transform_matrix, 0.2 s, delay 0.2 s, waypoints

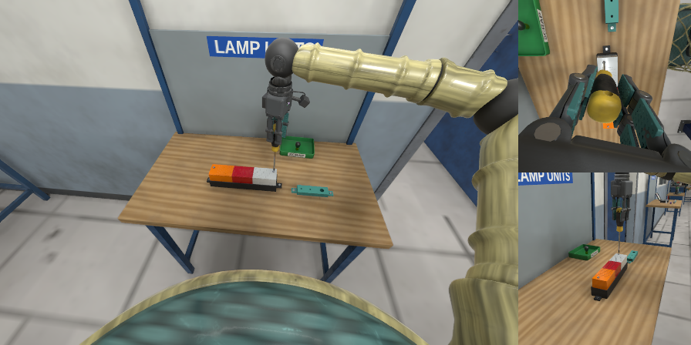R 672 5 263, 1 -1 -100, -94 35 -1, 32. Camera 130 8 656, 68 7 -73, 10 -99 0
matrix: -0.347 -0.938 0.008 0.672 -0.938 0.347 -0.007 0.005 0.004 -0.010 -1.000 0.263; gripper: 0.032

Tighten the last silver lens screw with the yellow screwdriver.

matrix: 0.465 -0.885 0.009 0.674 -0.885 -0.465 0.000 0.005 0.004 -0.008 -1.000 0.263; gripper: 0.023
